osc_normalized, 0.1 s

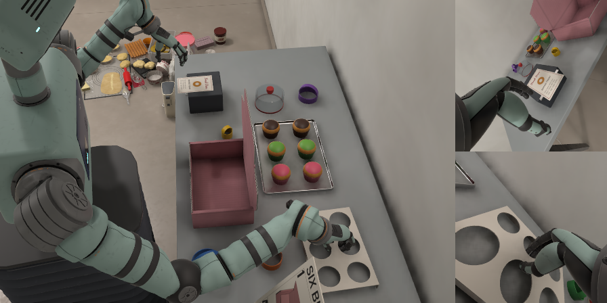R 622 -215 844, 8 0 -100, 100 -6 7, 17, tips 13 25 105, 17 53 105, 4 55 105. L 318 494 950, 0 0 -100, -91 42 0, 65, tips 13 -1 105, 18 -78 105, 4 -78 105. Base. Camera 249 -744 1880, 13 65 -75, 98 -22 -2

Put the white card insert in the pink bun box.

[0.000, 0.002, 0.082, 0.000, 0.000, 0.000, 0.66, 0.000, 0.000, 0.000, 0.000, 0.000, 0.000, 0.000, 0.000, 0.000, 0.000, 0.000, 0.000, 0.000, 0.000, 0.000, -0.61, 0.000, 0.000, 0.000, 0.000, 0.000, 0.000, 0.000, 0.000, 0.000, 0.000, 0.000, 0.000]
